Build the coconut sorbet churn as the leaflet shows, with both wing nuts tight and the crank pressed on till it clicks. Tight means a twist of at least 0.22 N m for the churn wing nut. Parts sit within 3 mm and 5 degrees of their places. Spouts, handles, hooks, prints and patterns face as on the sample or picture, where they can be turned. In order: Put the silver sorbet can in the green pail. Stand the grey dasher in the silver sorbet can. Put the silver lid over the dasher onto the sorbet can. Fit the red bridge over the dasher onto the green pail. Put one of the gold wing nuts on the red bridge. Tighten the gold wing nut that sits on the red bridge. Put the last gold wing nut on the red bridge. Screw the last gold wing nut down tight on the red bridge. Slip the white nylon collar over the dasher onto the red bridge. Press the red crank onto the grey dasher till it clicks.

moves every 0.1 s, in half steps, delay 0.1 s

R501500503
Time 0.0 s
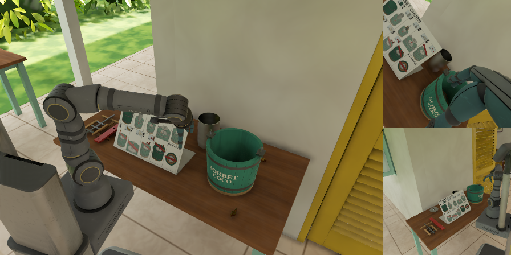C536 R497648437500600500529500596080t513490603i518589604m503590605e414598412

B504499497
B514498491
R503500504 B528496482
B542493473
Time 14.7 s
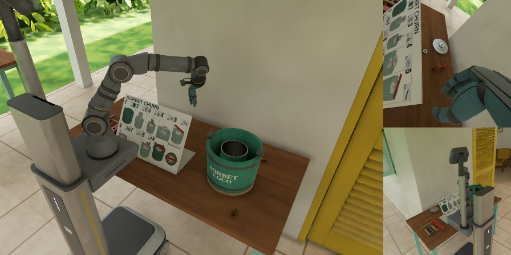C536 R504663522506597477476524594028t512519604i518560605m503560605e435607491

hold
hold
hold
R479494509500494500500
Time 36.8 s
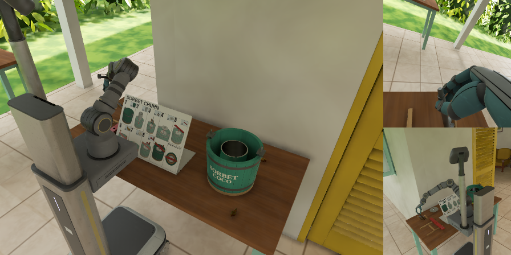C536 R372697615470594483461505592006t514530603i518550604m504549604e428627532

R615462539480502562500
R607470537480502558500
R594474532484500551500
R574480524488500539500
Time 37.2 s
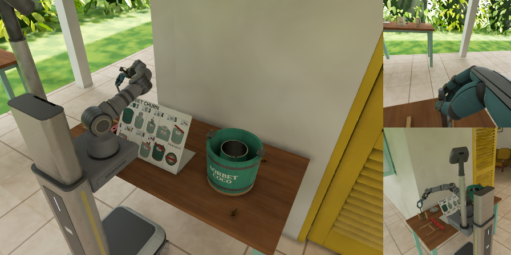C536 R389691621441576473461502592006t513530603i518549604m504549604e442644533

R553480515492500528500
R532472508494502515500
R514454503496504507500
R505430498499508502500t503510497i499493498m500498500e508476489
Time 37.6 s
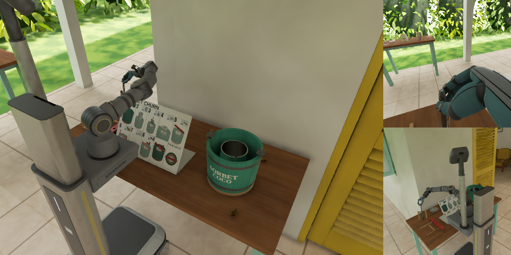C536 R397687624430565470461500592006t512531603i518549604m504549604e442653536

R504406497500514500500e513456475
R506384494500520500500
R510368490500526500500
R517360482500528500500t504510497i499491497m500496499
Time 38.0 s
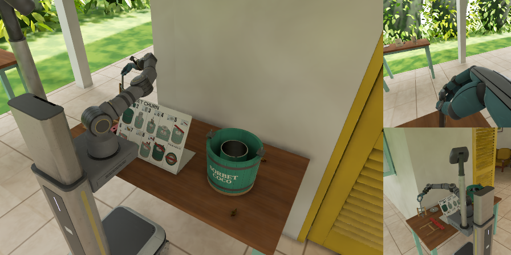C536 R397672624427564476469501595006t512531603i518549605m504549605e443647533

R526358473500530500500
R537364461501532503500
R547370450501534503500
R564386437500536500500
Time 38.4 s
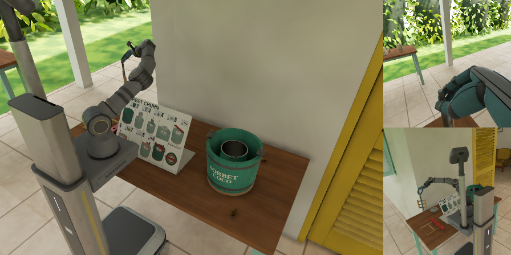C536 R402650620424564489486500599006t513530604i517549605m504548604e445633523

R575400424500538500500
R587420415500538500500e506440374
R592436409499540502500e502450369
R599452404500540500500
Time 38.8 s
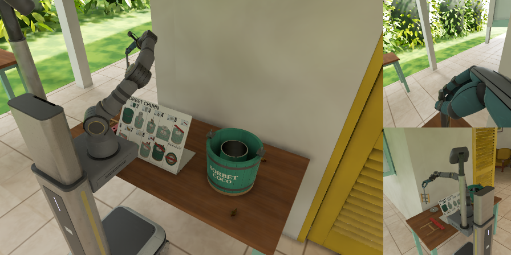C536 R414634608424564506507500600006t514530604i517549605m504548605e447620505

R601462400500540500500
R604472399498542499500
R605478397497542501500
R605482397499544502500
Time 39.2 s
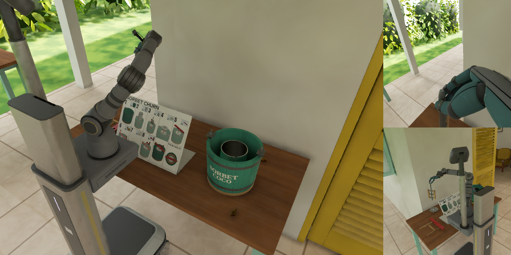C536 R430628593427564524531500595006t514530604i517549605m504548605e445614483

R606482396500544500500
R606482396500544500500
R605482397500544500500
R605482397500546500500
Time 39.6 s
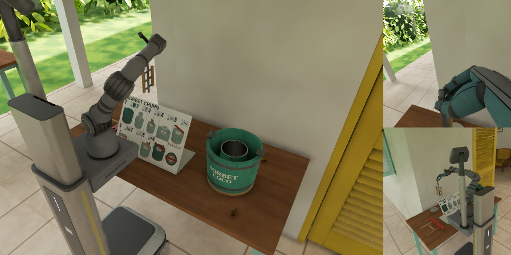C536 R447625577435564541553500585006t514530604i517549605m504548604e438612465

R605480397500546500500
R604480399498546499500t502512496i500492497m500499499
R604480399498546499500
R604482399498546499500
